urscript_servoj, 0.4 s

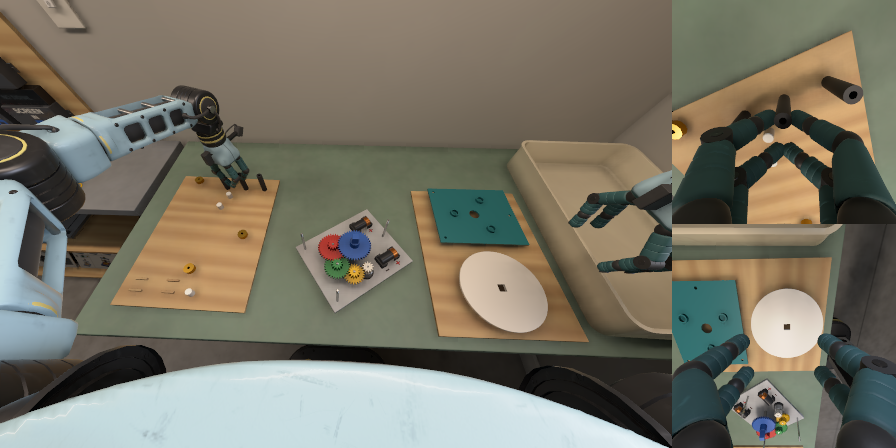R joints 127 102 -101 125 -81 115 26, 311 -414 1039, 0 0 -100, -100 0 0, 64, tips 19 -40 131, 19 40 131, -19 40 131, -19 -40 131. L joints 93 41 -108 62 -80 77 -95, 585 321 869, 0 0 -100, -41 -91 0, 10, tips 19 12 131, 19 -14 131, -19 -6 130, -19 6 130. Torso joints 663. Base. Camera 124 2 1350, 55 2 -84, 4 -100 0
servoj([2.2219, 1.7773, -1.7714, 2.1895, -1.4129, 2.0018, 0.4602]) # right
rq_move(109) # right
set_thumb([0.019, -0.040, 0.131]) # right
set_index([0.019, 0.040, 0.131]) # right
set_middle([-0.019, 0.040, 0.131]) # right
set_ring([-0.019, -0.040, 0.131]) # right
servoj([1.6224, 0.7196, -1.8840, 1.0875, -1.3993, 1.3423, -1.6495]) # left
rq_move(232) # left
set_thumb([0.019, 0.012, 0.131]) # left
set_index([0.019, -0.014, 0.131]) # left
set_middle([-0.019, -0.006, 0.130]) # left
set_ring([-0.019, 0.006, 0.130]) # left
set_torso([0.663])
set_base([0.000, 0.000, 0.0000])

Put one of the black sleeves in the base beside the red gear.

servoj([2.2223, 1.7784, -1.7709, 2.1903, -1.4128, 2.0023, 0.4601]) # right
rq_move(108) # right
set_thumb([0.019, -0.040, 0.130]) # right
servoj([1.6854, 0.7533, -1.8712, 1.1659, -1.4007, 1.4016, -1.6326]) # left
rq_move(255) # left
set_thumb([0.019, 0.005, 0.128]) # left
set_index([0.019, -0.003, 0.127]) # left
set_middle([-0.019, 0.001, 0.126]) # left
set_ring([-0.019, -0.002, 0.126]) # left
